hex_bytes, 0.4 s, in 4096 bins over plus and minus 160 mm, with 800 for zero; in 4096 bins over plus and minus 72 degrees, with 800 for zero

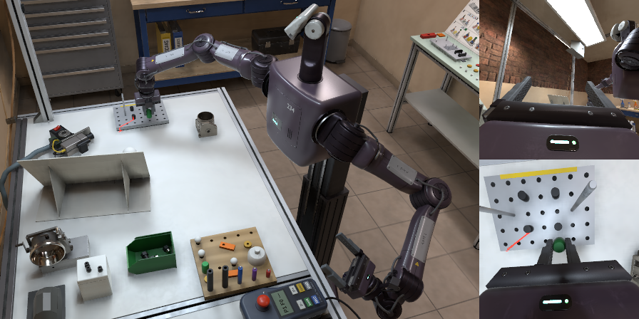R -385 1209 1728, -7 97 25, 95 0 30, 24. L 284 963 745, -73 -57 39, 47 0 88, 110. Base. Camera 1282, 2 65 76, 100 -3 0

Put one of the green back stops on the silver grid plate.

7EC7FE866800800800DB4800800800800800800000800800800
